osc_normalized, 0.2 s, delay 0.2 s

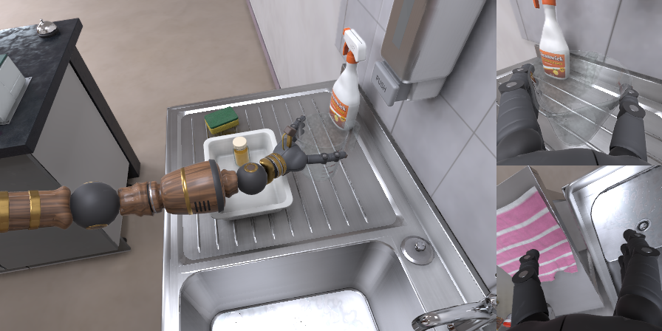R 700 -237 1114, 0 0 -100, 0 100 0, 126, tips 0 -75 145, 23 74 147, 0 74 147, -23 74 147. L 747 743 1111, 66 73 -14, 74 -67 0, 126, tips 0 76 145, 23 -75 146, 0 -73 147, -23 -71 148. Camera 710 144 1735, -17 61 -77, 98 17 -8

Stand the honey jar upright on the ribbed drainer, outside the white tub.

[0.000, 0.000, 0.000, 0.000, 0.000, 0.000, -1.00, 0.000, 0.000, 0.000, 0.000, 0.000, 0.000, 0.000, 0.000, 0.000, 0.000, 0.000, 0.000, -0.040, -0.043, 0.059, 0.000, 0.000, 0.000, -1.00, 0.000, 0.013, -0.010, 0.000, -0.013, -0.006, 0.000, -0.016, -0.010, 0.000, -0.018, -0.009]
